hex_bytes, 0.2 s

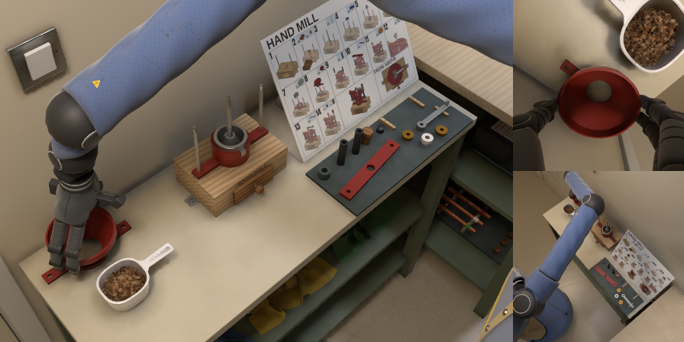R -341 1020 673, -18 98 5, -20 1 -98, 127, tips 0 -76 177, 15 74 179, -15 74 178. Base. Camera 1095, 0 78 63, 100 0 0

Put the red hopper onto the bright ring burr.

7F47F26DD80080080043F800800800800800800800800800800800800
